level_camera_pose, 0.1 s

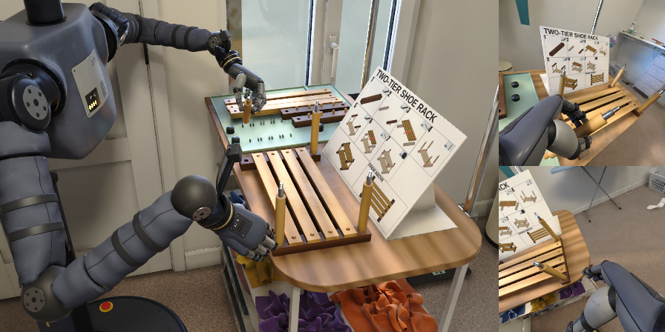R -13 642 772, -10 65 75, 86 43 -26, 96, tips 15 -12 123, 21 106 124, 4 106 125, -13 107 122, -28 104 102. L -9 631 1269, -11 65 -75, -99 -12 4, 16, tips 15 -31 124, 23 -62 125, 6 -62 125, -10 -43 56, -22 -42 51. Base. Camera 806, 0 55 84, 100 1 0
R497660443490565575586543474096t500500500i500500500m500500500r500500500l500500500 L498658567489565425401488504016t500500500i500500500m500500500r500500500l500500500 B500500500

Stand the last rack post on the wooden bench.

L498657564485546413401490512002t502481493i498511496m500509496l501501501
